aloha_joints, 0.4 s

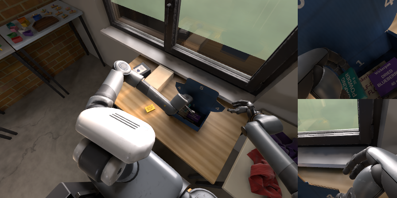R joints 65 81 -82 110 72 -21 81, 631 -191 955, 0 67 -74, 98 -16 -14, 40, tips 17 18 123, 26 75 124, 6 75 124, -15 75 121. L joints 72 48 -99 112 29 -66 104, 547 40 832, -1 1 -100, -100 -3 1, 65, tips 17 -6 124, 27 -88 125, 6 -88 125, -16 -83 121. Torso joints 651. Base. Camera 86 -89 1672, 36 38 -85, 63 -77 -7
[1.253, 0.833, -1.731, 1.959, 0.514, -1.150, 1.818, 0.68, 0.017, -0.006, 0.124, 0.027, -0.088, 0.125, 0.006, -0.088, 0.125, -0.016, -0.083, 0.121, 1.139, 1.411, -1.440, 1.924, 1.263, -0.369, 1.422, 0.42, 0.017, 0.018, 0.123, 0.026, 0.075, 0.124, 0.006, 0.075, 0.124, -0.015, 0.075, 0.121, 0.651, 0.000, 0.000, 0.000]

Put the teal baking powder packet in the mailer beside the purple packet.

[1.158, 0.740, -1.765, 1.813, 0.406, -1.090, 1.857, 0.52, 0.018, -0.015, 0.124, 0.027, -0.081, 0.125, 0.006, -0.084, 0.124, -0.016, -0.083, 0.121, 1.139, 1.412, -1.440, 1.924, 1.268, -0.367, 1.418, 0.42, 0.017, 0.018, 0.123, 0.026, 0.075, 0.124, 0.006, 0.075, 0.124, -0.015, 0.075, 0.121, 0.651, 0.000, 0.000, 0.000]
